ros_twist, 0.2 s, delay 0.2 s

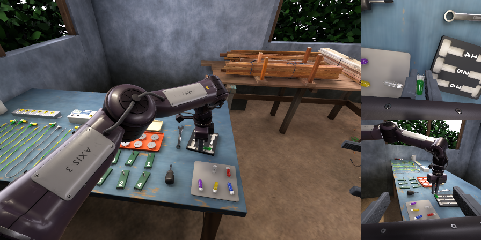R 467 -275 280, 19 98 -7, 97 -18 18, 110. L 643 80 72, 0 -2 -100, 99 15 0, 13. Camera 140 22 578, 77 22 -60, 28 -96 0

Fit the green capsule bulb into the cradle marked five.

right_twist: {linear: {x: 0.000, y: 0.000, z: 0.000}, angular: {x: 0.00, y: 0.00, z: 0.00}}
right_gripper: {position: 0.110}
left_twist: {linear: {x: 0.040, y: 0.005, z: -0.015}, angular: {x: 0.00, y: -0.07, z: 1.25}}
left_gripper: {position: 0.010}
